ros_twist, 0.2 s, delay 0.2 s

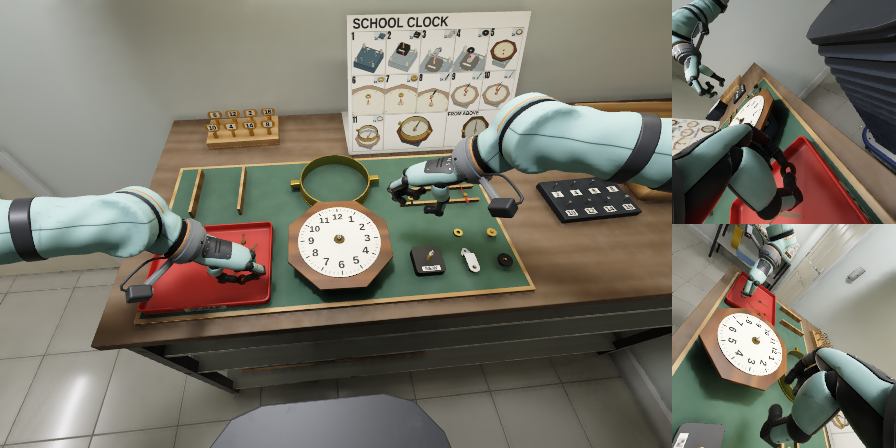R 447 -168 133, 0 0 -100, 50 87 1, 18, tips 14 18 90, 14 59 91, 5 36 62. L 380 128 45, 1 -1 -100, -6 100 -1, 5, tips 14 -26 90, 15 -50 91, 6 -38 53. Base. Head -5 46. Camera 147 -7 521, 58 -6 -81, -8 -100 1

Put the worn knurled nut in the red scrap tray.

right_twist: {linear: {x: 0.000, y: 0.000, z: 0.000}, angular: {x: 0.00, y: 0.00, z: 0.00}}
right_gripper: {position: 0.018}
right_thumb: {thumb_x: 0.000, thumb_y: 0.000, thumb_z: 0.000}
right_index: {index_x: 0.000, index_y: 0.000, index_z: 0.000}
right_middle: {middle_x: 0.000, middle_y: 0.000, middle_z: 0.000}
left_twist: {linear: {x: -0.004, y: 0.005, z: -0.059}, angular: {x: 0.03, y: -0.01, z: -0.04}}
left_gripper: {position: 0.000}
left_thumb: {thumb_x: 0.000, thumb_y: 0.000, thumb_z: 0.000}
left_index: {index_x: 0.000, index_y: 0.000, index_z: 0.000}
left_middle: {middle_x: 0.000, middle_y: 0.000, middle_z: 0.000}
cmd_vel: {linear: {x: 0.000, y: 0.000}, angular: {z: 0.00}}
head: {pan: 0.00, tilt: 0.00}
